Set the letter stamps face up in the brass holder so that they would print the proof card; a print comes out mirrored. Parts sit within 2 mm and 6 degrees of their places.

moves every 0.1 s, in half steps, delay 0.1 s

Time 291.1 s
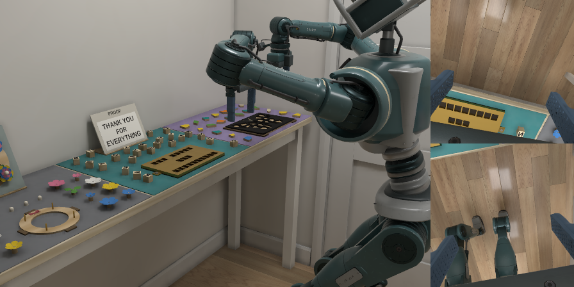C518 R551590686499600500552501585110e621547713 L517595610500600500448500414110e504544535

hold
B503501500
B510502499
B521504498
B532507497
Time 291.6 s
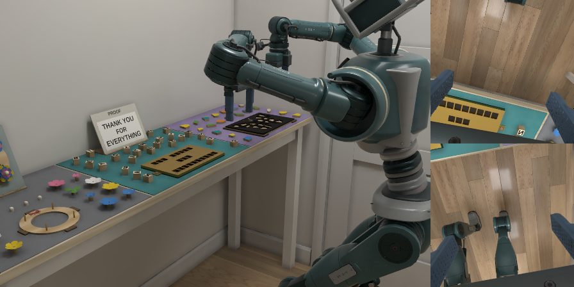C518 R549590687499600500552501585110e619547714 L514594611500600500448500415110e503544536

B541509496
B548511495
B555512494
B560513494
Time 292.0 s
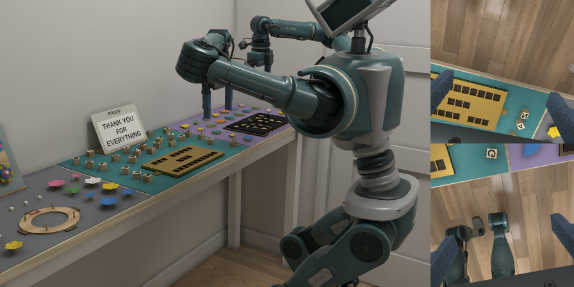C518 R532590694499600500553501585110e605547719 L496594618500600500447500415110e486544543

B564513494
B566514494
B566514494
B564514494
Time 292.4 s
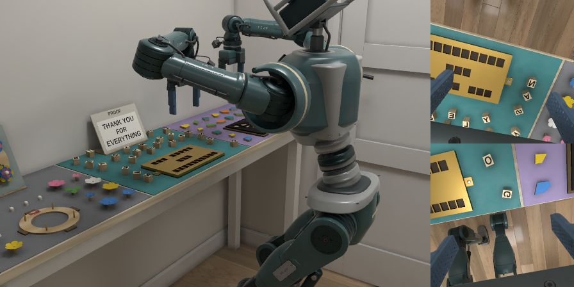C518 R508590705499600500555501584110e581547729 L470595630500600500445500416110e459544555

B561513494
B555512494
B549510495
B541509496
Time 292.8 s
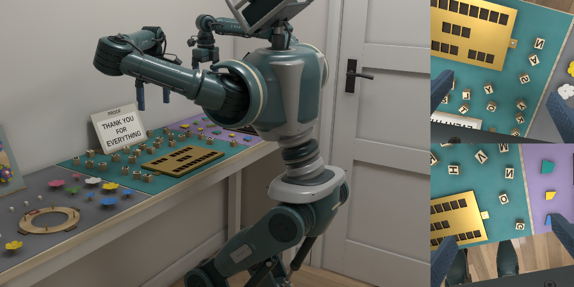C518 R485590716499600500556501583110e558547738 L446595641500600500444500417110e433544566

B532507497
B522505498
B511502499
hold
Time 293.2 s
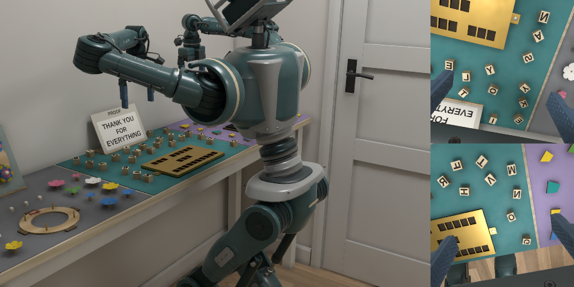C518 R473590721499600500557501582110e545547744 L434595647500600500443500418110e418544573

hold
hold
hold
hold
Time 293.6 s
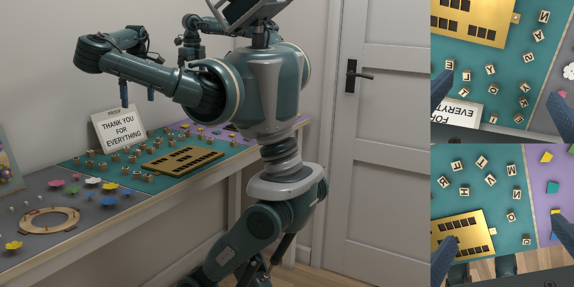C518 R474590721499600500557501582110e545547744 L434595647500600500443500418110e418544573

L499508510500490500460
L496518523500478500460
L495534543500462500460
L493548563500442500460
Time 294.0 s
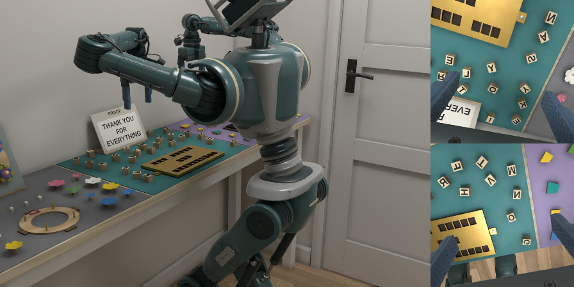C518 R474590721499600500557501582110e545547744 L434597650500600500453500412092e418544576

L491562578500426500460
L490572586500418502460e507518584
L490578588500414502466e514520591
L490582588502412502500
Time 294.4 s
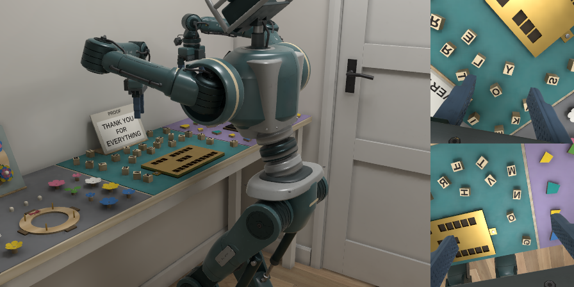C518 R474590721499600500557501582110e545546744 L432611667500600499506499400056e418547591

L490584586502412502500
L489584582502414500500
L490584576502422500500
L491578561502434502500
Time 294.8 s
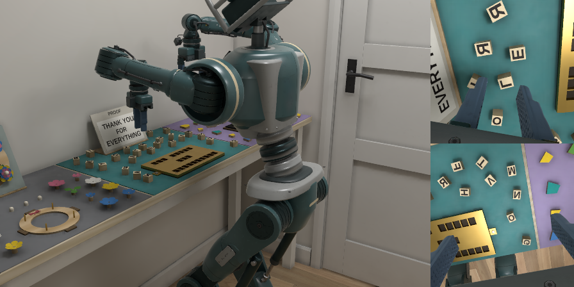C518 R474590721499600500557501582110e544546744 L430629685501600499565499424036e422556610

L495560543502452502500
L497538527502470502500
L498518514502486500500
L498506504500496500500
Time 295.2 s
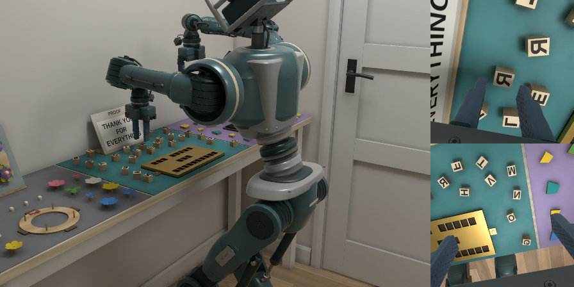C518 R474590721499600500557501582110e544546744 L429640693500600500585500448036e427564621

hold
hold
R500500500500500500460 L504514500
R500500500500500500460 L506530499
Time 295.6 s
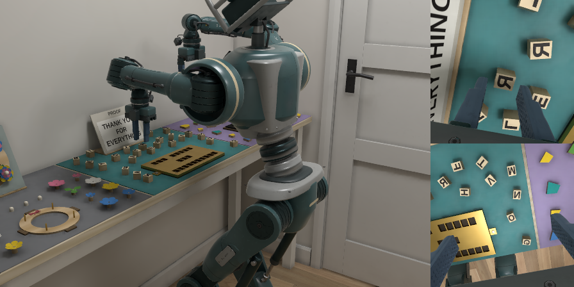C518 R474590721499600500557501582108e544547744 L429641694500600500586500449036e428565621

R500500500500500500460 L504532500
R500500500500500500460 L502522500500500500481
R500500500500500500460 L500512500
R500500500500500500460
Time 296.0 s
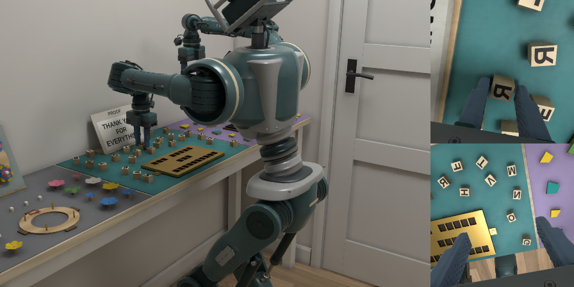C518 R474590721499600500557501582072e545547744 L429647694500600500586500448026e428568622

R500500500500500500468
hold
hold
L500502502500500500490
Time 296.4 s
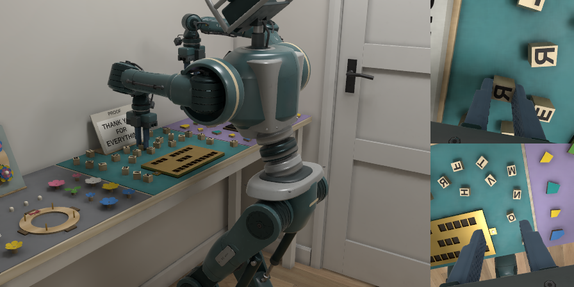C518 R474590721499600500557501582037e545547744 L429647694500600500586500448023e428568622

hold
L500500500
L500490500
L500478500
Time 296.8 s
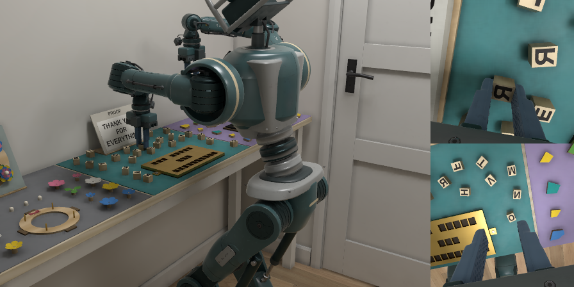C518 R474590721499600500557501582036e545547744 L429647694500600500586500448023e428569622

L502464500
L506456495
L520456480e490460479
R498502498500502500500 L536460462500502500500
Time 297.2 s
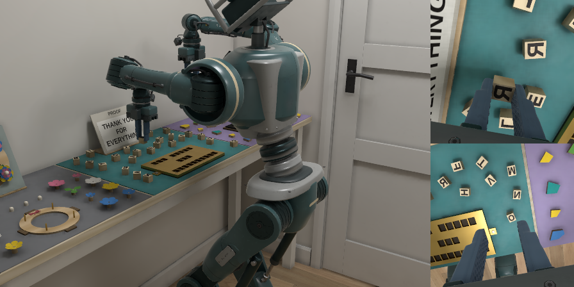C518 R474590721499600500557501582036e545547744 L430639693500600500586500448023e427565621

R491510495500508500500 L560472439500504500500
R481524488500518500500 L582484420500504498500
R463548476500536500500 L594494407500504498500
R446570466500554500500 L596502403500504500500
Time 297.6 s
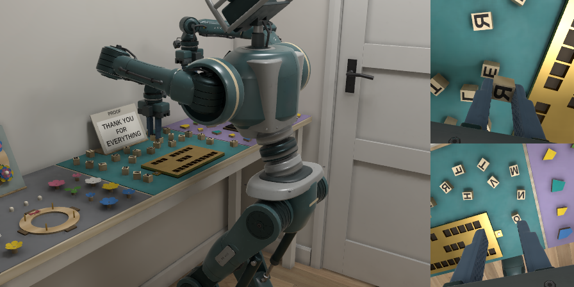C518 R471594719499600500565501576036e542547744 L445633679500600500584500446023e423555612

R433592459500568500500 L590514409498504500500e493480475
R428604454502576500500 L578522423498504498500e499486490
R426612452502580500500 L556522445
R428612454500578500500 L533518468
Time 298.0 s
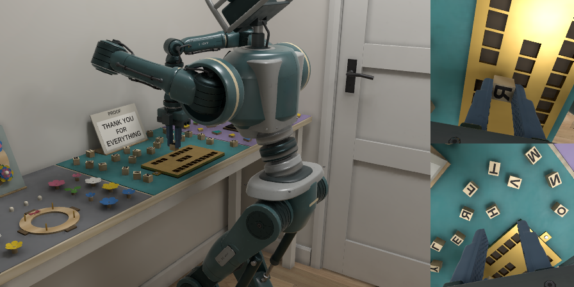C518 R456614710500600500594500534036e527551741 L463636660500600500583500444023e421551606

R435610459500572502500e424544464 L517512486
R446600466500562502500e436542465 L506504495
R461574476500544502500
R476548485500528502500
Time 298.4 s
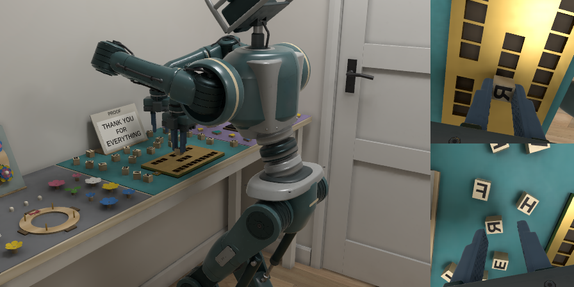C518 R443636701501600500599499484036e510561733 L466638657500600500583500444023e421551606

R489524493
R496508498
hold
hold
R498512500500502500500 L502502498
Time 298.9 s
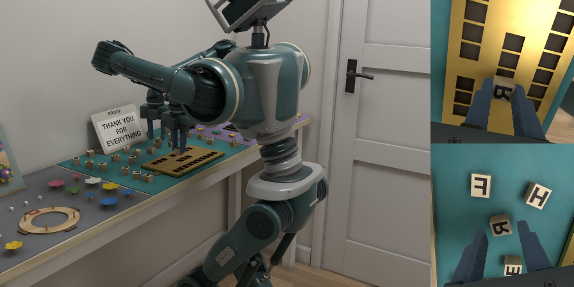C518 R441641700500600500597500476036e506564730 L466638658500600500583500444023e421551606

R498524502 L504506498500502498500
R498526502 L504516498
R498520502500500500481 L502522500
R500512500 L502522500
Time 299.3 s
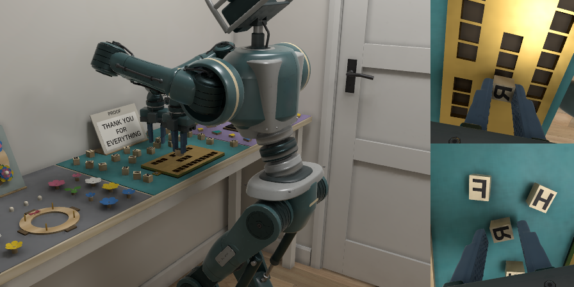C518 R441645700500600500597500475036e505566730 L467640657501600500582499443023e421552606

L500516500
L498512500
R500500500 L500512500
L500512500
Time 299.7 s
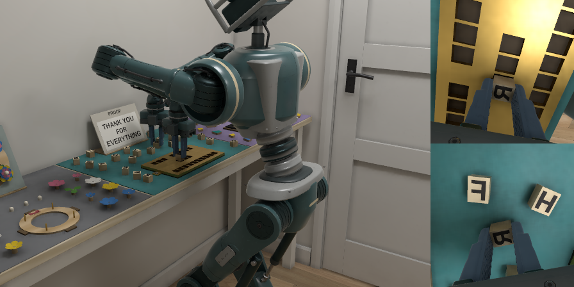C518 R441646700500600500597500475023e505567730 L467643657501600500582499443023e421555607

L500512500
R500500500500500500490
L500502500500500500510
L500502500502500500508
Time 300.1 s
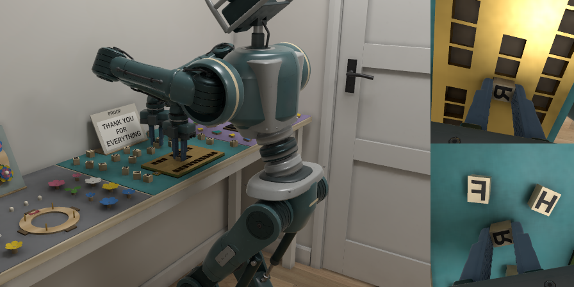C518 R441646700500600500597500475023e505567730 L467646657501600500582499443023e421556608

hold
hold
L500498502
L500488500
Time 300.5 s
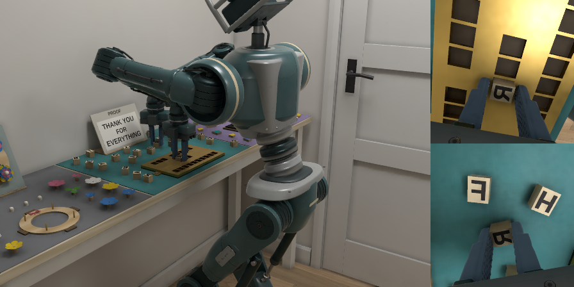C518 R441646700500600500597500475023e505567730 L467646657501600500582499443031e421556608

L496478500500498500500
L484466500502492500500
L466462498506482497497
L437466497511468493500
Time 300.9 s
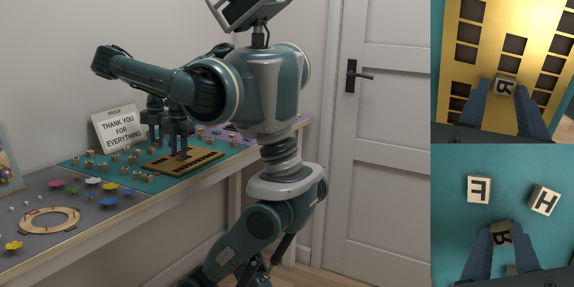C518 R441646700500600500597500475023e505567730 L465642657501600501584500445031e420554605

L413476500517456490500e476494408
R500490500 L392484504521446492500
R500478500 L380486507524440495500
R500464498 L375490512526438497500
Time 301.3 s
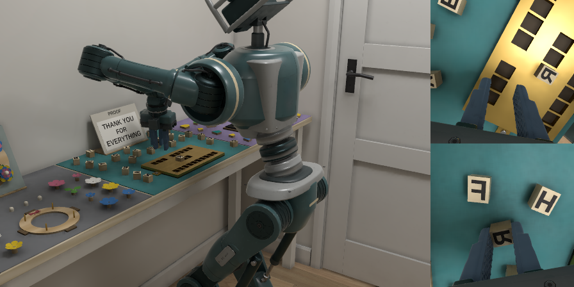C518 R441646700500600500597500476023e505567730 L448636657505599514596499473028e416552587

R504456496500502500500 L373494518526438501500
R519456486500504500500 L372498526525438505500e498510468
R537462470500508500500 L371500533525436507500e499510490
R557472451500514500500 L374504540525438509500e497514510
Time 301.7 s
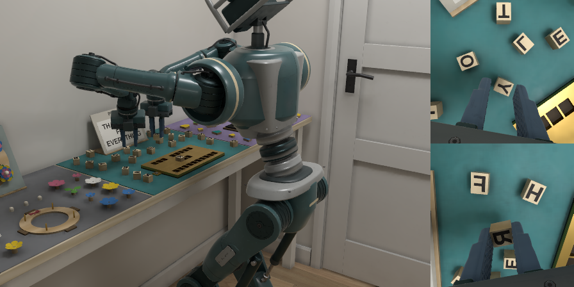C518 R442637699500600500597500474023e507562731 L420634661494594532598500520028e414556573

R575482435500518498500 L376510544523438511500
R588490426500520498500 L391518549520444514500
R594494421500522498500e513478505 L409524547516452514500
R596502419498522500500e504480498 L438522535511466511500
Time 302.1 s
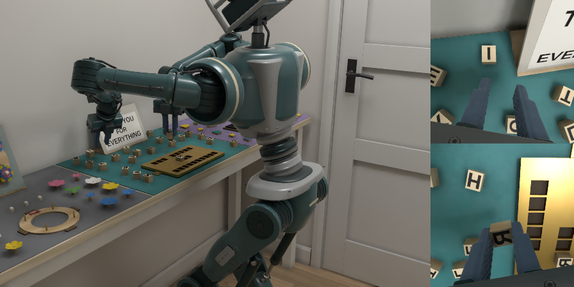C518 R457632686500600500593500463023e512557734 L394636670470587539580500561028e414560578

R594508419498520500500 L464516524507478507500
R584518426500518498500 L485508514505490506500
R573524437500518498500
R551522456500512498500
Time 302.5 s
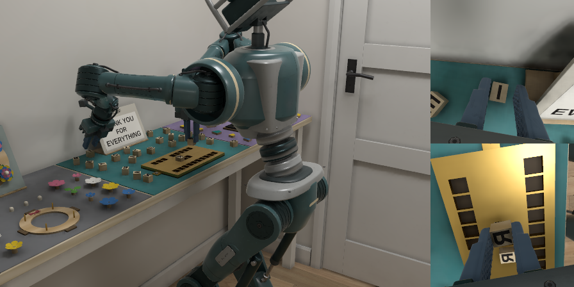C518 R477634669500600500586500449023e510554732 L384640675458583538567500574028e414565585

R531516472500508500500
R515510486
hold
hold
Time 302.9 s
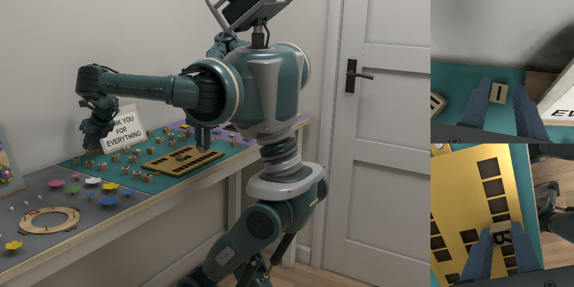C518 R485638663500600500582500443023e506556729 L384640675458582538567500574028e414565585

hold
R498512502 L500514500
R496524502498500500500 L500526498
R496524500 L500528498
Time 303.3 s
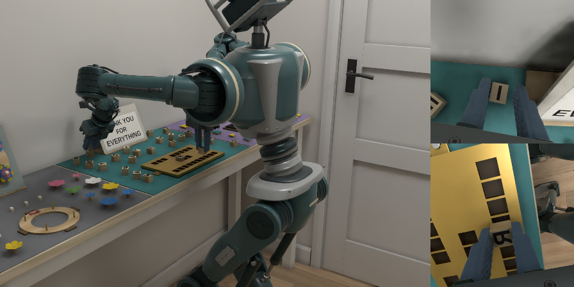C518 R485640663500600500582500443023e506557729 L384642675458582538567500574028e414565586

R498518500 L500520500500500500485
R500514500 L500512500
R500512500
R500510500e495500494
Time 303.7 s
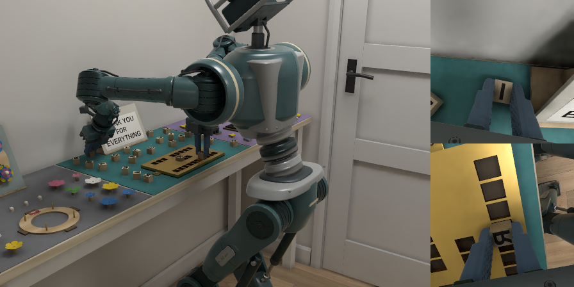C518 R485644663500600499582500443023e506560730 L384646675458582538567500574020e414568586

R500512500 Le500496502
hold
R500502500500500500513 L500500500500500500490
R500500500 L500490500
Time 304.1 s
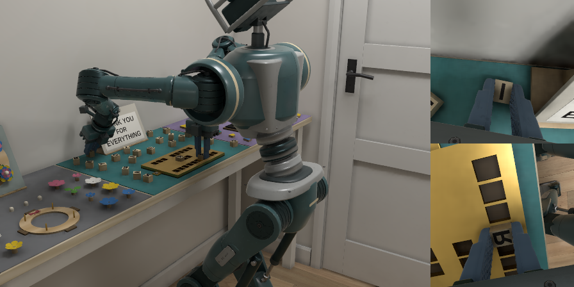C518 R485645663500600499582500443023e505561729 L384646675458582538567500574019e414568587

R500498500 L500478500
R500490500 L502464500
R500478502 L506456497500504500500
R496468504500496500500 L517456492500518500500
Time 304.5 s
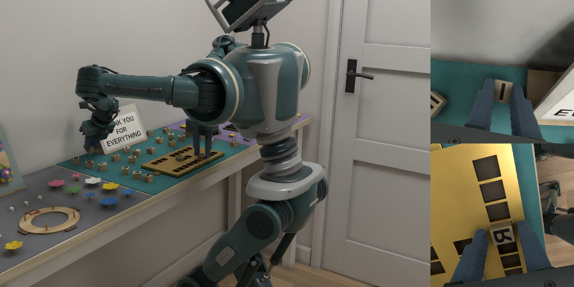C518 R485644663500600499582500443036e505560729 L385640675458582538567500574019e414565585

R493464509500492500500 L534464484498536500500e499472458
R486472518500484500500 L557476473498560500500e501474436
R483484526500478500500 L575484465500576498500e503482421
R477490531500472500500 L582488463500582498500
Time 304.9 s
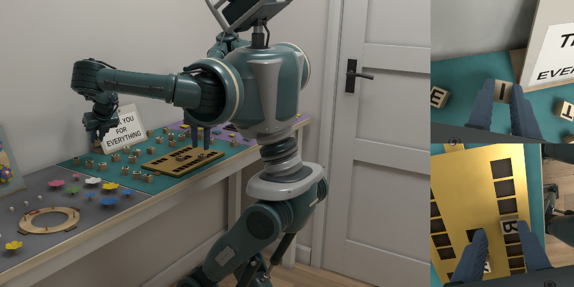C518 R483638666500600499587500451036e508556731 L394633671473583549588501548019e414560576

R474494535500468500500 L585490464500582498500
R470494542500462500500 L589494466500584498500e504536445
R467494548500458500500 L592496463500588498500e505546451
R463496550500454500500 L596498461500590498500e503536473
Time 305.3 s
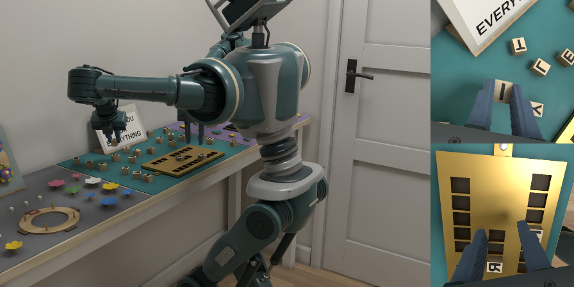C518 R477636674500600499597500475036e513555734 L412631663506583556599500488019e415562562

R462498555500450500500 L602498462500594498500
R460498557500450500500 L606500462500598498500
R462502555500450500500 L606504460500598498500
R460504555500448500500 L604506460498598498500
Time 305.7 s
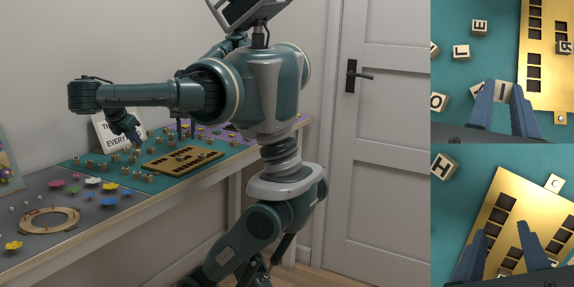C518 R468635685500600499599500510036e517556737 L434631654541583539569500427019e415568559

R460506555500448500500 L602508462498598498500e491510559
R462506555500452502500 L599510467500598500500e492504575
R465508548500456502500 L597514469500596500500e495504585
R470512542500462500500 L591518472498592500500
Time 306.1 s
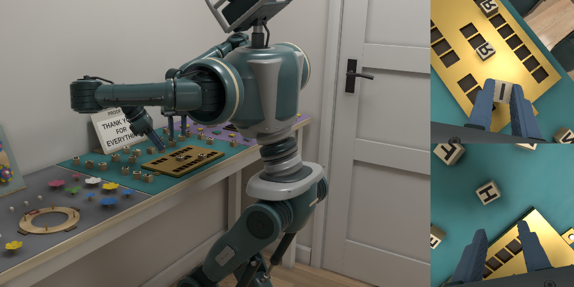C518 R460636697500600499589500545036e518558738 L456632647556583502503500400019e413571571

R478516533502470500500 L578520477498582500500
R483518524502478500500 L560520483500566498500
R490516515500484500500 L539518490500544498500
R493510509 L521514494500524500500
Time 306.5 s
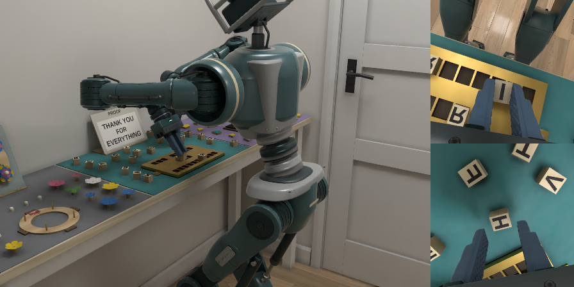C518 R455640704501600500578500563036e517562738 L472637642549582471449500414019e414573590

R498504502500498502500
hold
R500500500
hold
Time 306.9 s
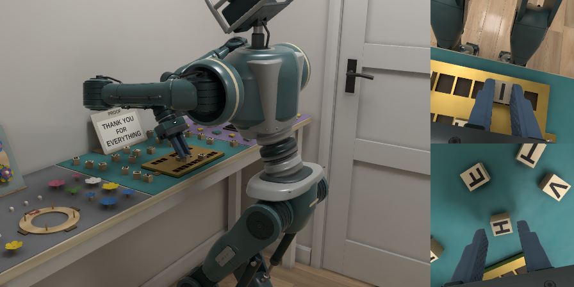C518 R455641704500600500577500564036e518563738 L473638642546582468443500418019e415575594

R498506500 L500504502
R498518500e494502497 L500514502502500500500
R498526500500498500500 L500522502
R498524500 L498520500
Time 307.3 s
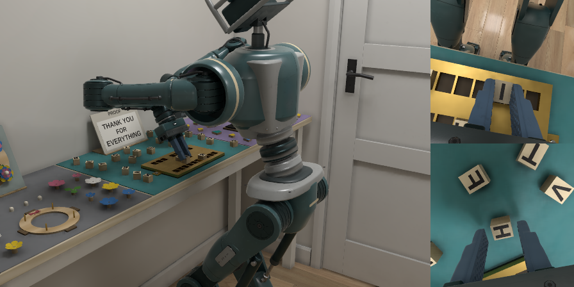C518 R454643704500600500577500564036e517563738 L473640642547583468443500418019e415575594

R500518500500500500481 L500514500
R500508500 L500512500
L500512500
L500512500
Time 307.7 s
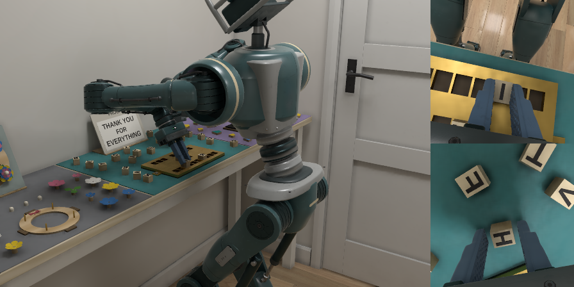C518 R454646704500600500576500565036e516565738 L473643642547583468443500418019e416577594

L500510500
hold
R500496500 L500502500500500500513
R500486500
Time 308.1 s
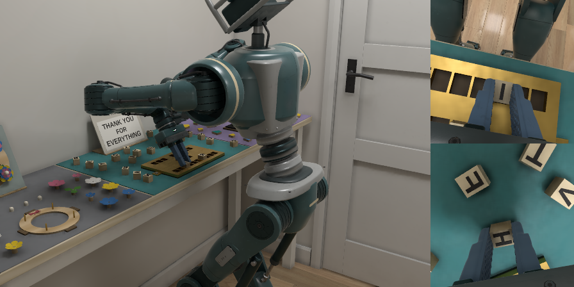C518 R454646704500600500576500565023e516565738 L473644642547583468443500418019e416578594

R500472500 L500496500
R500460500500500500490 L500484500
R504456498500506498500 L498474498500496502500e495476491
R505462491500514498500 L491466495503486506500
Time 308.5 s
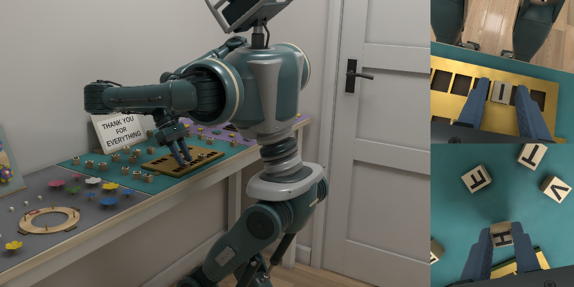C518 R454640704500600500577500564023e517562738 L473643642547583469444500417032e416578594

R509474487500526500500 L485466488505470509504
R514486478500540500500 L473476479508452515500
R519492472502554500500 L462488470509436523500
R524496465502564500500 L454494463505424528500
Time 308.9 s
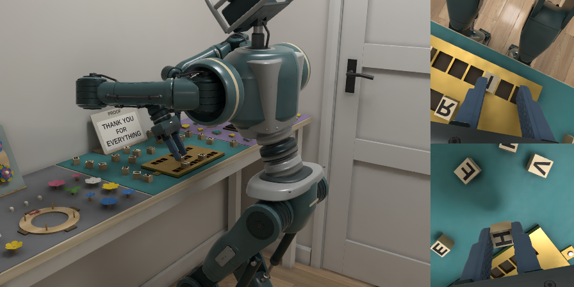C518 R457635701500600500590500544023e518559738 L468637639545588485468500405036e413571583

R528498463500570500500e502482498 L449498459501418530500
R528500463500572500500 L447502456497418530500
R526502463500572500500 L446504454493418531500e518478426
R524506463500570500500 L446506452487418530500e516484446
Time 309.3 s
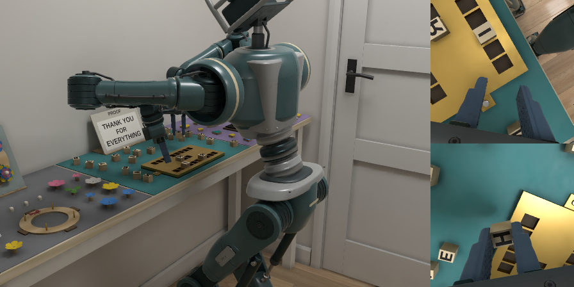C518 R463634693500600500600500494023e518555737 L457637629525596507528500404036e415566560

R522510467500564500500 L450512451485420526500e514492464
R521514473500554500500 L455518455482428522500
R516516480500540500500 L464520464484444516500
R509516487500526500500 L477518474489462509500
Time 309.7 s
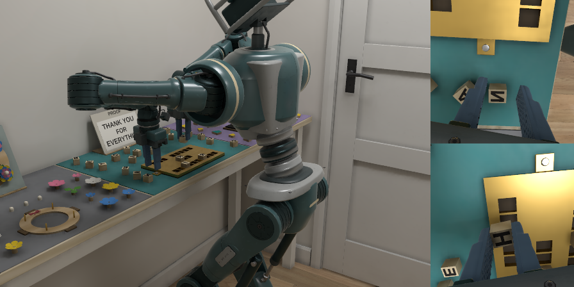C518 R467637686500600500588500452023e517555736 L447639619504600504575500433036e418563551

R505512491500514500500 L488512485492478505500
R502504496500506500500 L495504494
hold
L500500500500500500500
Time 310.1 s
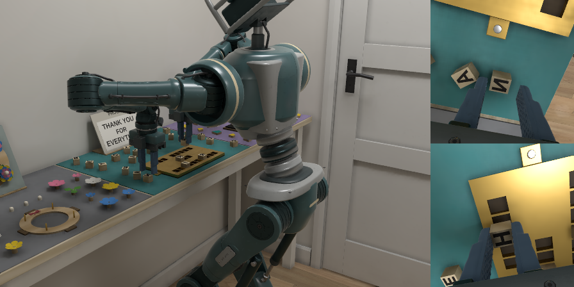C518 R468639685500600500583500444023e516556736 L445641617500600500583500445036e418564550

hold
R500504502 L500500500508500495496
R500514502 L498498500523500485500
R500520500 L496504500526500483500
R500518498 L498516500515500490500
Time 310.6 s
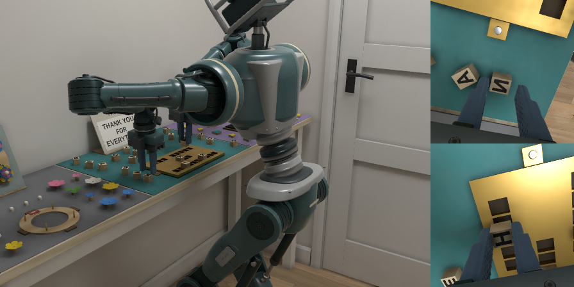C518 R468640685500600500583500444023e516557736 L445641617505600507584500445032e421566544

R500514500500502500500 L500524500
R500512502 L500524500
R500510500 L500518500500500500485
R500512500 L500510500
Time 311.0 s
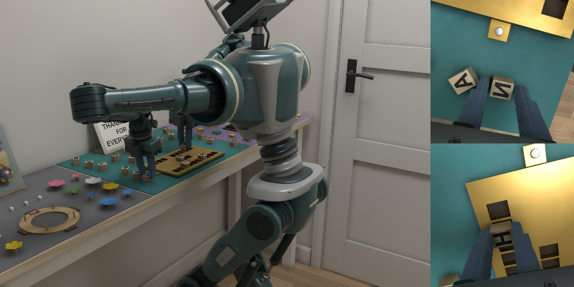C518 R468643685500600500582500443023e515559736 L444645617509599514584500445032e423569539

R500512500 L500504500
hold
R500502500500500500513
hold
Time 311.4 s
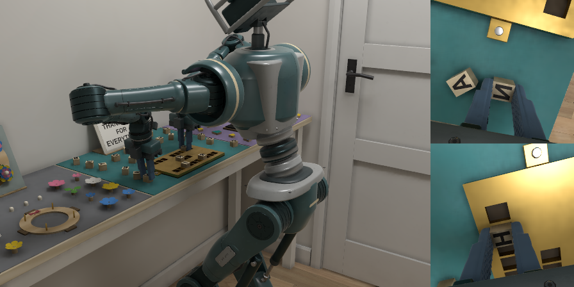C518 R468645685500600500582500443023e514560736 L444646617509599514584500445023e423569539

L500502500500500500490
hold
R500494500 L500498500
R500484500 L500488500
